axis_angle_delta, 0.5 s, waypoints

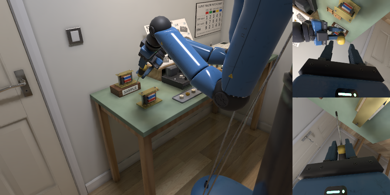R 526 -184 187, 61 43 -67, -78 15 -61, 26. L 467 -101 284, 45 -54 -71, 44 83 -36, 48. Base. Camera 211 691 538, 28 -84 -47, -96 -28 -7

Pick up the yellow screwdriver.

right position: 0.0 0.0 0.0; gripper: 0.0
left position: 0.4 -0.6 -0.8; rotation: -0.05 -0.98 -0.17 0.1
base: 0.0 0.0 0.0
